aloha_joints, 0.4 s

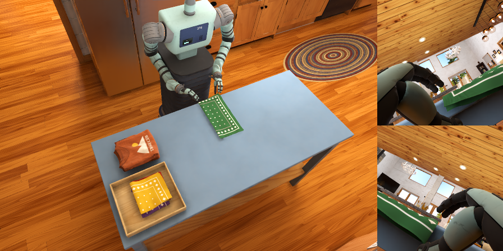R joints -35 -2 -20 113 -51 26 41, 310 -80 841, 74 43 -52, 57 -1 82, 56, tips 12 5 105, 18 73 105, 4 74 105. L joints -16 30 -47 114 -106 -37 147, 311 82 840, 73 -44 -52, -57 0 -82, 56, tips 12 -5 104, 18 -73 105, 3 -73 105. Torso joints 280. Base. Camera 1237 -628 2098, -50 27 -82, 44 90 3
[-0.274, 0.526, -0.812, 1.983, -1.855, -0.644, 2.567, 0.69, 0.012, -0.005, 0.104, 0.018, -0.073, 0.105, 0.003, -0.073, 0.105, -0.615, -0.036, -0.349, 1.966, -0.889, 0.457, 0.714, 0.69, 0.012, 0.005, 0.105, 0.018, 0.073, 0.105, 0.004, 0.074, 0.105, 0.280, 0.000, 0.000, 0.000]

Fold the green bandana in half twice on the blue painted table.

[-0.251, 0.480, -0.813, 1.961, -1.841, -0.620, 2.521, 0.69, 0.012, -0.005, 0.104, 0.018, -0.074, 0.105, 0.003, -0.073, 0.105, -0.573, -0.039, -0.381, 1.941, -0.837, 0.420, 0.661, 0.69, 0.012, 0.005, 0.105, 0.018, 0.074, 0.105, 0.004, 0.074, 0.105, 0.280, 0.000, 0.000, 0.000]
